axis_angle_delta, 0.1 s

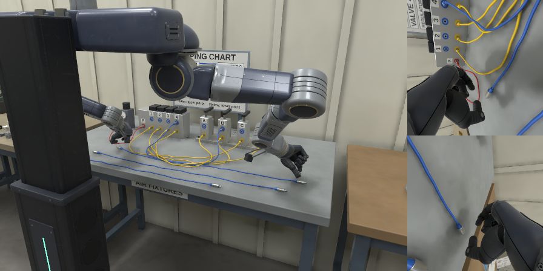R 475 -492 888, 3 -66 -75, 100 4 0, 13, tips 17 27 107, 17 67 108, 6 44 74, -10 40 66, -21 39 59. L 472 321 888, 14 65 -75, -98 22 1, 12, tips 17 -28 107, 17 -67 108, 6 -43 74, -10 -40 66, -21 -39 60. Base. Camera -538 -563 1366, 86 39 -33, 41 -91 0

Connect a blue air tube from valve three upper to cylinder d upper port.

right position: 0.0 -0.2 -2.3; rotation: -0.96 -0.04 -0.28 6.3; gripper: 1.2; thumb: 0.0 0.0 0.0; index: 0.0 0.0 0.0; middle: 0.0 0.0 0.0; ring: 0.0 0.0 -0.1; little: 0.0 0.0 0.0
left position: 0.1 0.1 -2.2; rotation: 0.97 -0.23 0.11 6.6; gripper: 1.2; thumb: 0.1 0.1 0.0; index: 0.0 0.0 0.0; middle: 0.0 0.0 0.0; ring: 0.0 0.0 0.0; little: 0.1 0.0 -0.1
base: 0.0 0.0 0.0
